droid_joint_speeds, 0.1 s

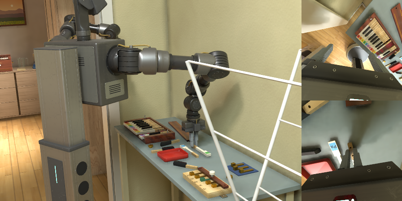R joints 85 44 -123 109 -56 -14 -89, 430 -327 24, 0 0 -100, 87 -50 0, 11. L joints 118 33 -117 105 -74 20 159, 521 265 298, 0 0 -100, 0 -100 0, 110. Torso joints 759. Base. Camera -1131 -1339 677, 75 62 -22, 62 -78 -5

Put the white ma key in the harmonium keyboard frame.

[0.30, -0.13, 0.22, 0.28, -0.40, 0.19, 0.95, 1.00, 0.00, 0.01, 0.00, 0.00, 0.00, 0.00, -0.01, 0.00, 0.000, 0.000, 0.000, 0.00]
